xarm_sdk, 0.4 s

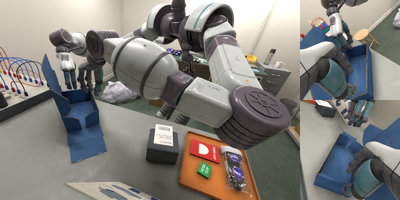R 668 -137 130, -1 1 -100, 11 99 1, 30, tips 22 33 153, 30 83 155, 6 83 154. L 597 84 190, 3 -3 -100, -43 90 -4, 31, tips 21 -32 153, 30 -83 155, 6 -84 154. Base. Camera 668 677 491, -46 -72 -51, -87 49 9
right.set_servo_cartesian([668.0, -137.4, 130.4, 179.2, -0.5, 173.4])
right.set_gripper_position(214)
right.move_thumb(21.5, 33.0, 153.2)
right.move_index(30.0, 83.3, 154.6)
right.move_middle(5.8, 83.4, 154.5)
left.set_servo_cartesian([596.7, 84.4, 190.1, -177.5, 0.9, -154.4])
left.set_gripper_position(220)
left.move_thumb(21.1, -32.2, 153.5)
left.move_index(29.9, -83.1, 155.0)
left.move_middle(5.6, -83.5, 154.0)
base.move(0.0, 0.0, 0.0)

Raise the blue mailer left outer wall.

right.set_servo_cartesian([635.7, -112.5, 141.5, 177.9, -8.6, 151.2])
right.set_gripper_position(219)
right.move_thumb(21.6, 33.7, 153.3)
right.move_index(30.0, 83.4, 154.6)
right.move_middle(5.8, 83.9, 154.4)
left.set_servo_cartesian([603.9, 130.1, 205.2, -176.0, -12.8, -133.5])
left.set_gripper_position(218)
left.move_thumb(21.7, -32.8, 152.6)
left.move_index(29.8, -83.4, 155.0)
left.move_middle(5.7, -82.9, 154.3)
base.move(0.0, -0.1, 0.0)
